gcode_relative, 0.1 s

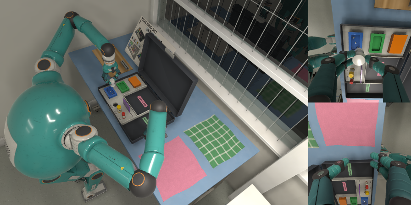R 385 -319 177, 1 0 -100, -100 0 -1, 50, tips 0 -34 145, 12 33 147, -12 33 147. L 387 148 146, 1 1 -100, 100 -1 1, 21, tips 0 20 145, 12 -17 146, -12 -20 147. Base. Camera 42 -706 1129, 38 47 -80, 83 -55 7

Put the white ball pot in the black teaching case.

T1 G91 G1 X0.0 Y0.0 Z0.0 A0.0 B0.0 C0.0 S50.1
T2 G91 G1 X-8.4 Y-21.2 Z-3.0 A0.0 B0.0 C0.0 S6.2
